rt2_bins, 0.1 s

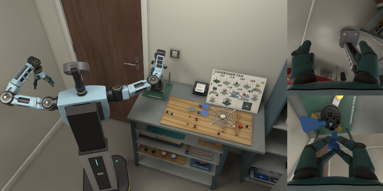R 434 -578 200, 9 22 -97, -84 54 4, 10, tips 19 -14 131, 19 12 131, -19 9 130, -19 -3 130. L 340 321 313, 0 0 -100, 0 -100 0, 112, tips 19 66 131, 19 -66 131, -19 -66 131, -19 66 131. Base. Camera -1145 -245 1457, 72 -10 -69, -18 -98 -4

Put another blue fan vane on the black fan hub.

0 128 128 121 129 129 133 255 128 128 128 128 128 128 128 128 128 128 128 128 128 128 128 128 128 128 0 128 128 128 128 128 128 128 128 128 128 128 128 128 128 128
